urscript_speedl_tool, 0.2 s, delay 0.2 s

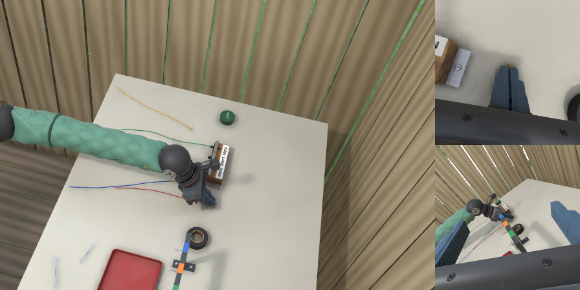R 52 1043 354, 46 7 89, 83 31 -46, 110. L 159 1298 807, 57 82 -5, -8 0 -100, 1. Camera 2114, 11 78 61, 99 -14 0

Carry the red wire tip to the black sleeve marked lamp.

speedl(in_tool([0.000, 0.000, 0.000, 0.00, 0.00, 0.00]), a=5) # right
rq_move(0) # right
speedl(in_tool([0.046, -0.012, -0.072, -0.02, -0.02, 0.04]), a=5) # left
rq_move(255) # left
